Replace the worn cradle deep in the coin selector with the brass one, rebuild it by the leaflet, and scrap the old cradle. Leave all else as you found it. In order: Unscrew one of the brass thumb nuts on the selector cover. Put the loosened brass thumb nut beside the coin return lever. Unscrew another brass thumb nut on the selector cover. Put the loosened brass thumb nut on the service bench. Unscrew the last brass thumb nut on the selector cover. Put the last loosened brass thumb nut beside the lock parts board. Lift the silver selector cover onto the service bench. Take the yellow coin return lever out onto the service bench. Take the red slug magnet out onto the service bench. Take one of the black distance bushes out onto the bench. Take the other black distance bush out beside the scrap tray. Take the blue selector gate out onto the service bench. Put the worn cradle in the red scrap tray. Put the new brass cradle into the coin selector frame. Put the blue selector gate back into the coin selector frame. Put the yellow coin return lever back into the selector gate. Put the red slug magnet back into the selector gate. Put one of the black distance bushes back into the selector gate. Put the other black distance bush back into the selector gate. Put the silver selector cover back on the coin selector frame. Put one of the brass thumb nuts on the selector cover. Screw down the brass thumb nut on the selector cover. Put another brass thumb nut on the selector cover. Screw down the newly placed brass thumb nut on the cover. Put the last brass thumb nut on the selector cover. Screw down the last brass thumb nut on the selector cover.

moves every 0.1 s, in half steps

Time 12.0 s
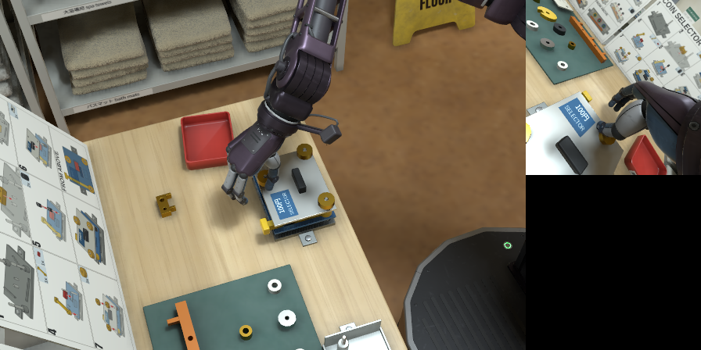C554 R489756431499600499418499443033t522519604i520565605m505565605r491534555l482533550e530697508

R481502524t488487500
R474502517t487490500
R471502509t484498500
R473500494t485508500
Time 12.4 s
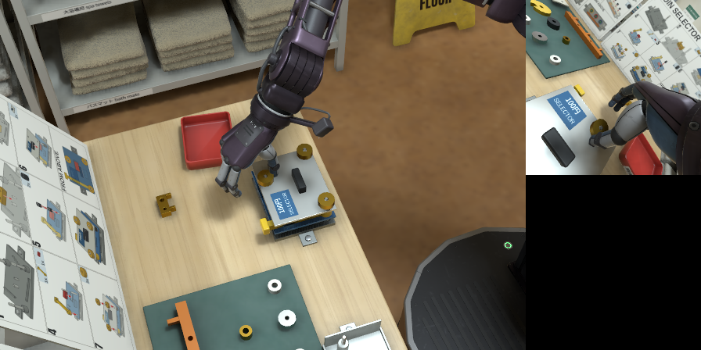C554 R486756434499600499417499444054t516498604i520565605m505565605r491534555l482533550e530698509

R479500478t487513499
R493500472t494512499
R504498474t499510500
R515498481t506504501
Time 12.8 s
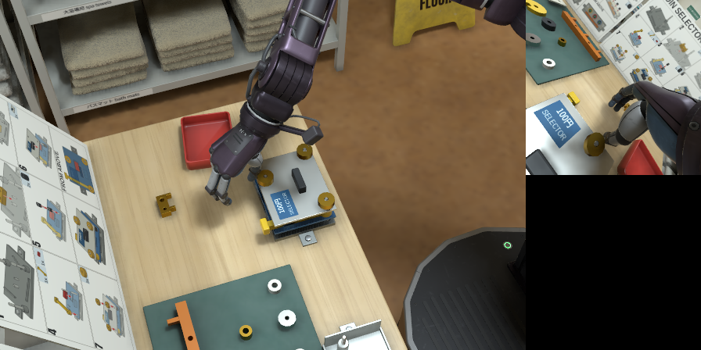C554 R483757430499600499418499443039t504513603i520565605m505565605r491534555l482533550e529698504

R521498486t508501501
R525500493e503490503
R527500500t507496500
R526500510t507494501
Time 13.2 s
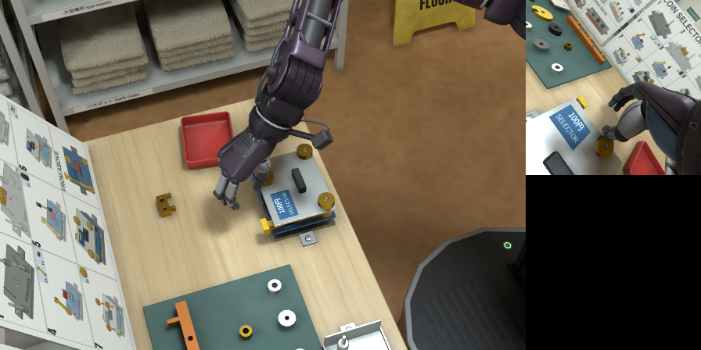C554 R487756428499600499418499443032t511520603i520565605m505565605r491534555l482533550e529697504

R521502519t505491501
R510502525t502490501
R500502527t497489501
R490502526t493490501
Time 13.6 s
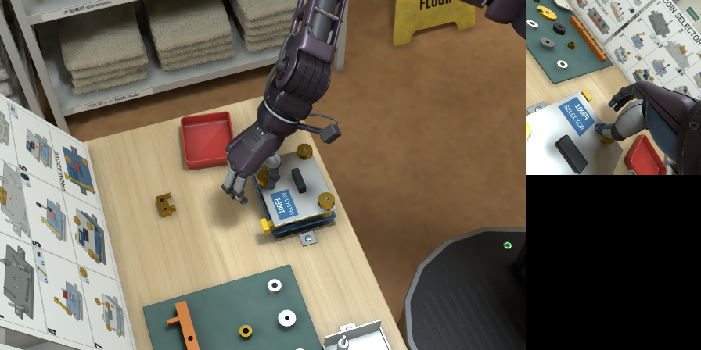C554 R489756431499600499418499443037t523515604i520565605m505565605r491534555l482533550e530697507

R483502522t491491500
R475502515t486495500
R471502506t485502500
R473500491t485510500
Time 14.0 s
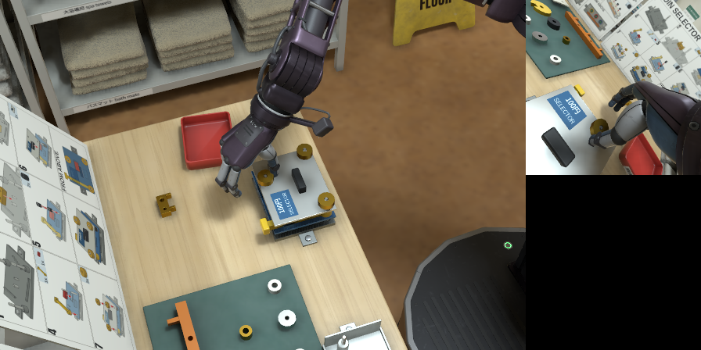C554 R486756434499600499417499444054t516498604i520565605m505565605r491534555l482533550e530698508

R481500480t489515499
R493500472t496515499
R504498474t500510500
R513498480t505504501
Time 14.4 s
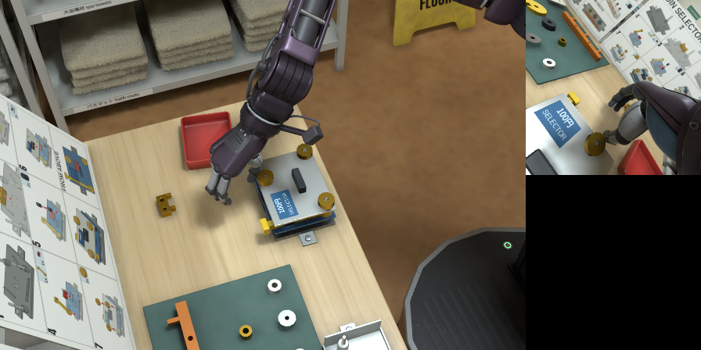C554 R483757430499600499418499443037t506515603i520565605m505565605r491534555l482533550e529698504

R521498486t506499501
R524500495t505498500
R527500500t505496500e505490507
R526500510t505493501
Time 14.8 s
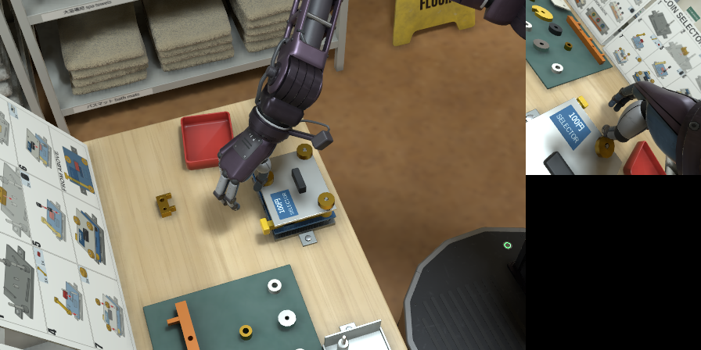C554 R487757428499600499418499443032t511520603i520565605m505565605r491534555l482533550e529697504

R521500519t503490501
R510502525t501489501
R499502528t497489501
R489502527t494490501
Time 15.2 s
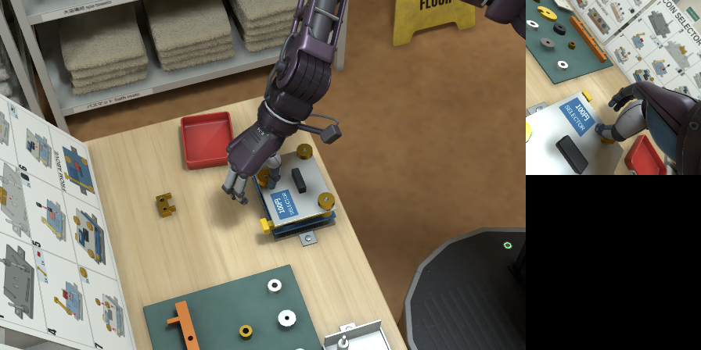C554 R489756431499600499418499443038t522514604i520565605m505565605r491534555l482533550e530697507

R481502524t490492501
R475502515t486497500
R472502504t485505500
R474500490t487512500
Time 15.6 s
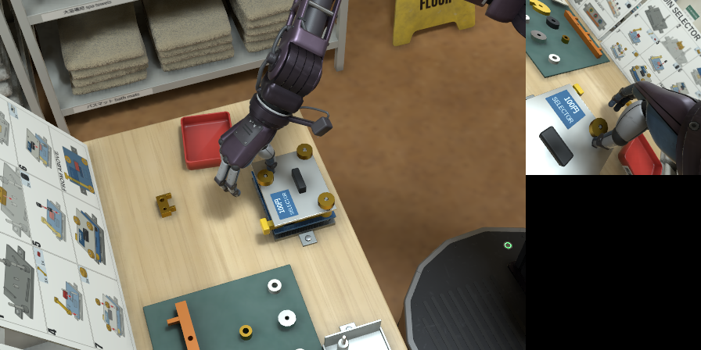C554 R485757435499600499417499444052t512500604i520565605m505565605r491534555l482533550e530697508

R482500478t494514500
R494500473t499511499
R506498476t503507499
R515498481t505501500
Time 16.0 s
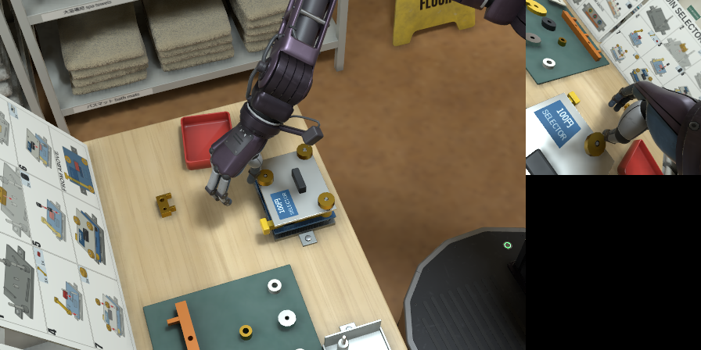C554 R483757430499600499418499443037t507515604i520565605m505565605r491534555l482533550e529698504

R519498485t505499501
R524498492t505497501
R528498499t505495501
R526500510t505493501
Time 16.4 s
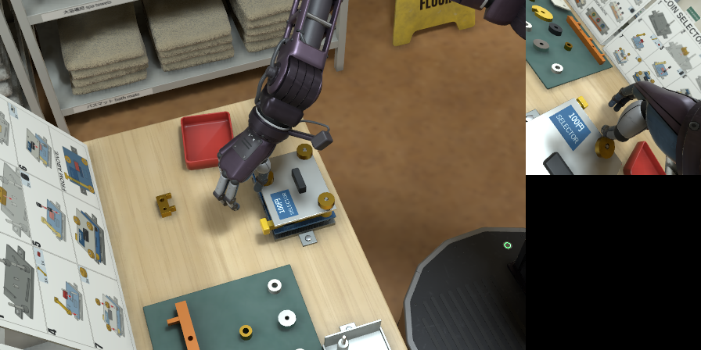C554 R487757428499600499418499443033t512519604i520565605m505565605r491534555l482533550e529697504

R521500519t503491501e508494521
R511502526
R501502528t496490500
R497502521t494492500
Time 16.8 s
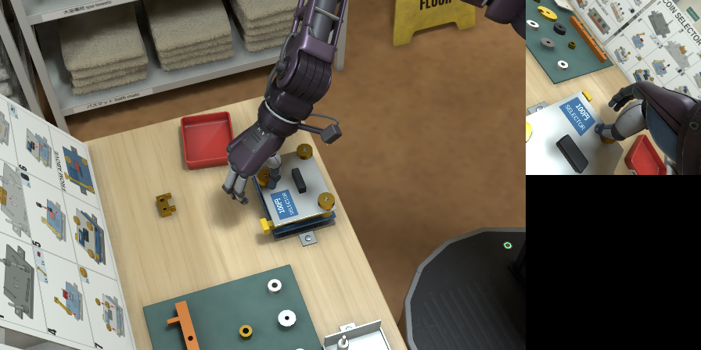C554 R489756431499600499418499443038t522514605i520565605m505565605r491534555l482533550e530697507

Rt490493500
Rt489497500
Rt487502499
Rt488506499
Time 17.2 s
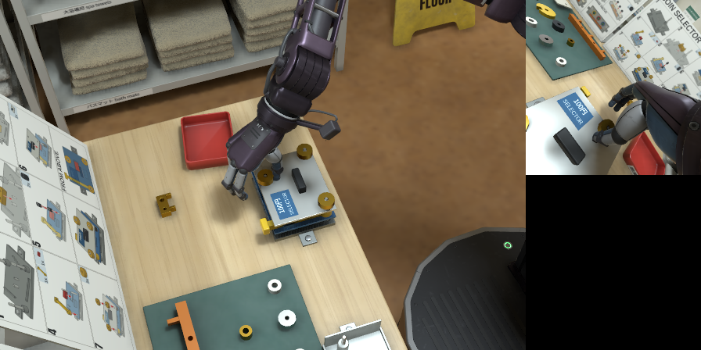C554 R489757433499600499418499443048t516504604i520565605m505565605r491534555l482533550e531697508

Rt490509499
Rt493511499
Rt495513500
Rt498514500
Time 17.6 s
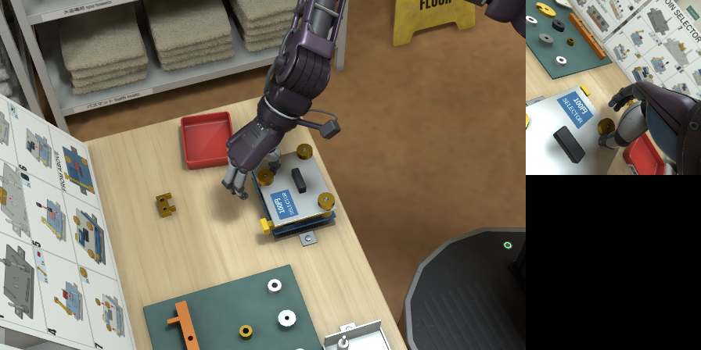C554 R489757433499600499418499443047t507505604i520565605m505565605r491534555l482533550e531697509

R493498502t500515500
R483498506t503516499
R476498505t505516499
R476498497t507515499
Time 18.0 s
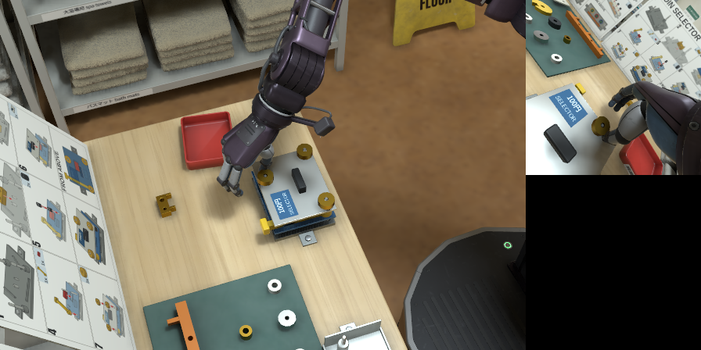C554 R486757435499600499418499443038t506514604i520565605m505565605r491534555l482533550e531697509

R480498487t507510499
R485500481t506504500
R495500479t503495501
R502498477t501491501
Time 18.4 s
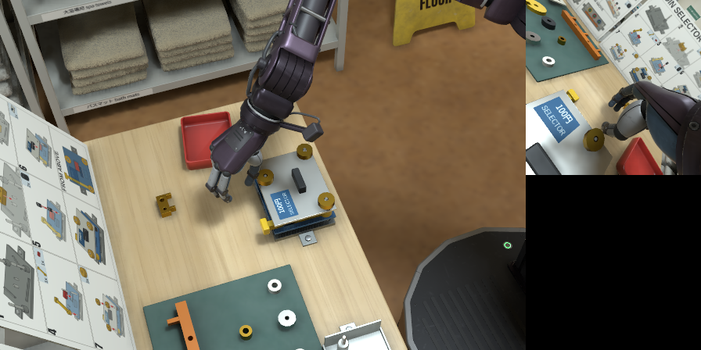C554 R483757431500600499418499443030t513522603i520565605m505565605r491534555l482533550e529698505

R510498480t499491501
R519498482
R525498490
R527498497t501495500
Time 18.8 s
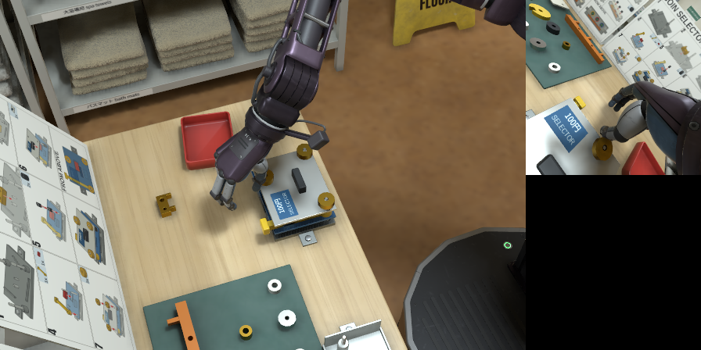C554 R485757428499600499418499443035t512517604i520565605m505565605r491534555l482533550e529697503

R524500509e506490514
R522500517t501492501e507496520
R514502523t499490501e508498524
R503502530t496488501
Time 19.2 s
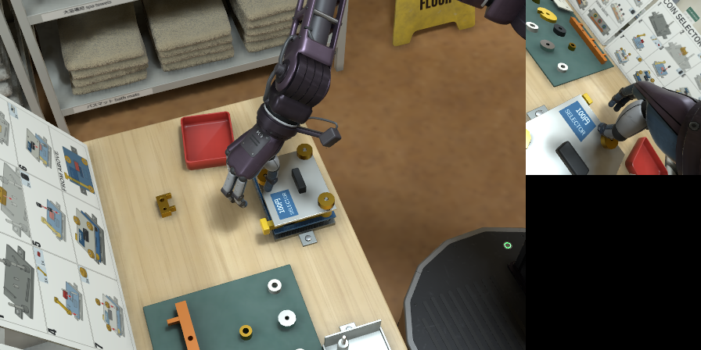C554 R489756430499600499418499443034t518518604i520565605m505565605r491534555l482533550e530696506

R493502529
R483502525t490492500
R474500514t488500500
R472500501t491507500
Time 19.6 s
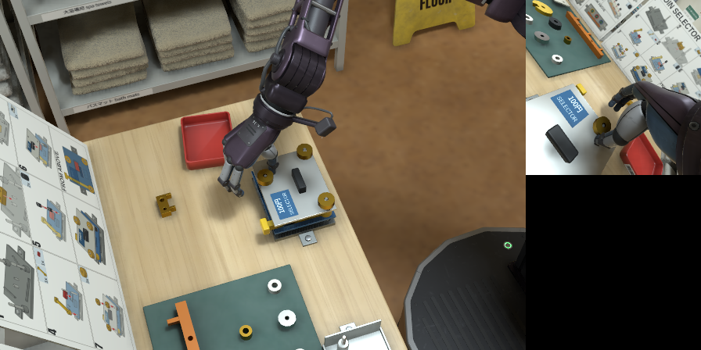C554 R487757435499600499418499443049t511503604i520565605m505565605r491534555l482533550e531697509

R478498488t496509500
R486498482t499508500
R496498478t503505500
R503500476t505503500
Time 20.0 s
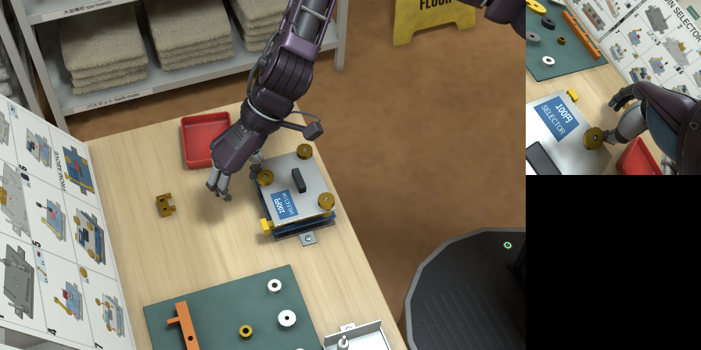C554 R483757432499600499418499443040t508513604i520565605m505565605r491534555l482533550e529697505

R512500478t505501500
R519500482t505499500
R525500490t505498500
R528500499t504496500
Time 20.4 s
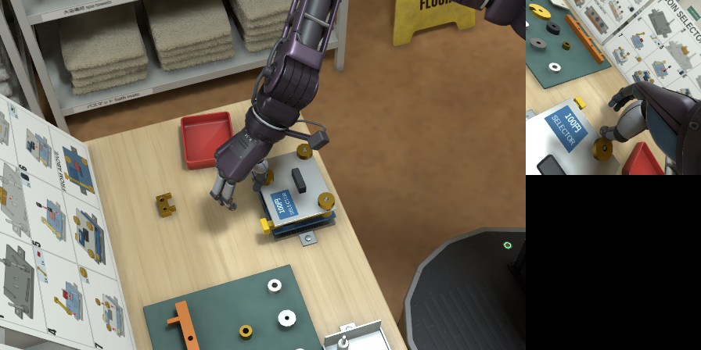C554 R485757428499600499418499443035t513517604i520565605m505565605r491534555l482533550e529697503

R524500509
R519498517t499495500
R510498522t497496501e508494521
R501500525t495496501
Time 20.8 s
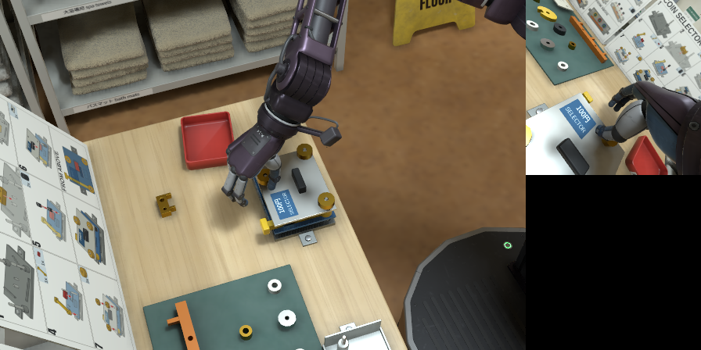C554 R489757430499600499418499443039t519513604i520565605m505565605r491534555l482533550e530696506

R490500523t493497500
R481500521t491502500
R475500510t491507499
R474498498t494511500
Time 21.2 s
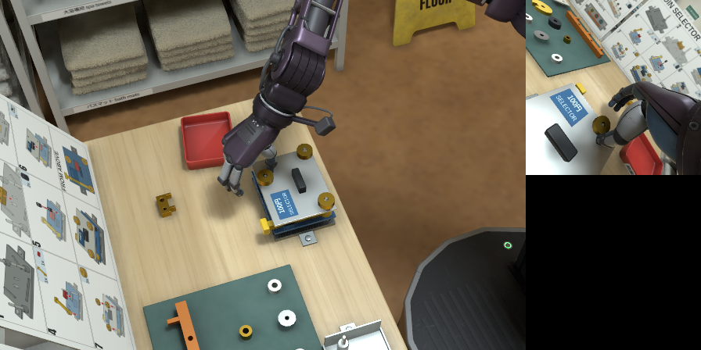C554 R487757435499600499418499443048t511504604i520565605m505565605r491534555l482533550e531697509

R478498485t499510500
R485498481t502507500
R495498476t503503500
R502498477t504499500
